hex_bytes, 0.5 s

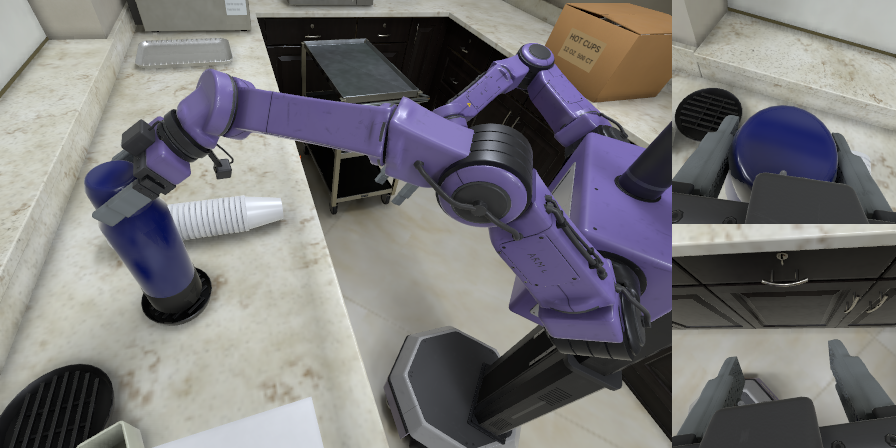R 178 557 639, -52 82 -23, -41 0 91, 77. L -297 335 344, -79 53 -30, -36 -1 93, 78. Camera 636, 5 74 67, 100 -7 0

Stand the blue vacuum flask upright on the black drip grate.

8008008008008008002E57FD8047FB800800800000
